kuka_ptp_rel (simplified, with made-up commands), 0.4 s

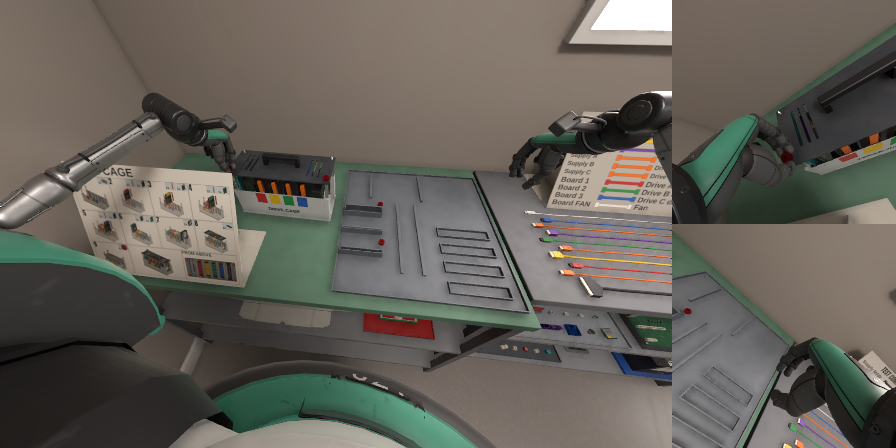R joints 52 38 -28 83 49 -79 3, 609 -274 236, 0 -1 -100, 96 27 -1, 28, tips 15 25 124, 24 68 125, 7 68 125, -10 40 66, -21 39 60. L joints 25 70 -20 94 53 -65 30, 515 476 182, -2 2 -100, -96 -28 1, 9, tips 15 -33 124, 24 -56 126, 6 -58 126, -10 -40 64, -21 -39 57. Torso joints 367. Base. Head 17 49. Camera 86 23 570, 61 19 -77, 28 -96 -1

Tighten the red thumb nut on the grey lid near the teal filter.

R: PTP_REL {A1 -0.01, A2 -0.02, A3 -0.04, A4 0.08, A5 -0.06, A6 -0.02, A7 0.08}
L: PTP_REL {A1 8.33, A2 -4.96, A3 -0.29, A4 -17.62, A5 30.14, A6 -5.34, A7 -62.63}
L: GRIP(0.0)
L: SET_middle({middle_x 0.3, middle_y 1.2, middle_z -0.7})
L: SET_ring({ring_x 0.1, ring_y 0.1, ring_z -4.0})
L: SET_little({little_x 0.6, little_y -0.1, little_z -2.4})
